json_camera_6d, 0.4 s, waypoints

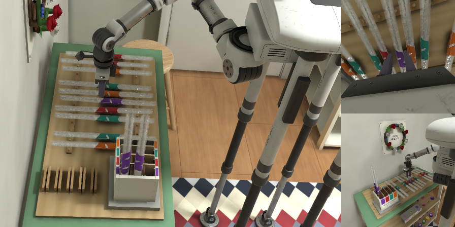R -250 -87 1910, -13 72 69, -4 -70 72, 29. Base. Camera 1366, 13 -71 -69
{"arm": {"position": [-0.250, -0.087, 1.910], "rotation": [-0.991, -0.068, -0.117, -0.038, -0.695, 0.718], "gripper": 0.029}, "base": [0.000, 0.000, 0.000]}

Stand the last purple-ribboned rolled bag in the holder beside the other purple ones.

{"arm": {"position": [-0.257, -0.048, 1.948], "rotation": [-0.991, -0.068, -0.118, -0.038, -0.695, 0.718], "gripper": 0.029}, "base": [0.000, 0.000, 0.000]}
